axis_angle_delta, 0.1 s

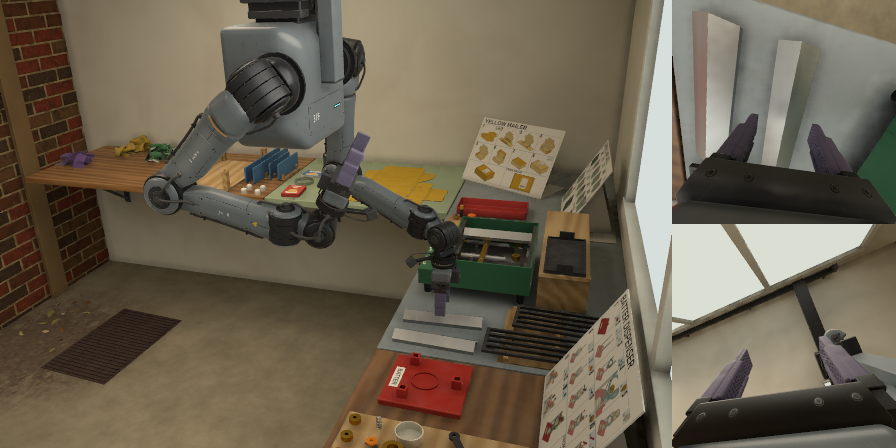R 233 -201 598, 45 2 89, -19 98 7, 94. L 340 159 55, 0 0 -100, -6 100 0, 70. Base. Camera 630 -1357 932, -34 86 -38, 94 35 -5

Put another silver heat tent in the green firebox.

left position: 0.1 0.0 -1.0
base: 0.0 0.0 0.0
